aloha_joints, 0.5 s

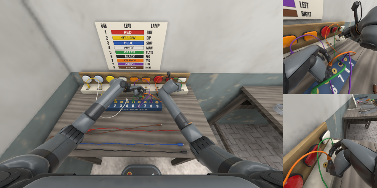R joints 23 13 -20 81 -23 -75 130, 695 -249 85, 67 17 -72, 9 -99 -14, 1, tips 17 34 108, 25 58 110, 6 45 63, -14 43 56. L joints 31 23 -29 88 69 -64 19, 578 -12 81, -41 -56 -72, -86 50 11, 0, tips 16 -35 107, 25 -59 109, 6 -45 62, -14 -43 56. Torso joints 739. Base. Head 0 49. Camera 129 0 631, 66 0 -75, 0 -100 0
[0.543, 0.401, -0.514, 1.530, 1.204, -1.116, 0.328, 0.00, 0.016, -0.035, 0.107, 0.025, -0.059, 0.109, 0.006, -0.045, 0.062, -0.014, -0.043, 0.056, 0.397, 0.223, -0.354, 1.421, -0.408, -1.309, 2.272, 0.01, 0.017, 0.034, 0.108, 0.025, 0.058, 0.110, 0.006, 0.045, 0.063, -0.014, 0.043, 0.056, 0.739, 0.000, 0.000, 0.000, 0.000, 0.850]

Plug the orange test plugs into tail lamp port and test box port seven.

[0.530, 0.393, -0.515, 1.541, 1.212, -1.121, 0.346, 0.00, 0.019, -0.045, 0.102, 0.024, -0.049, 0.103, 0.006, -0.045, 0.062, -0.014, -0.044, 0.056, 0.417, 0.218, -0.365, 1.376, -0.431, -1.276, 2.306, 0.01, 0.020, 0.045, 0.103, 0.024, 0.047, 0.103, 0.006, 0.045, 0.063, -0.014, 0.043, 0.056, 0.739, 0.000, 0.000, 0.000, 0.002, 0.850]
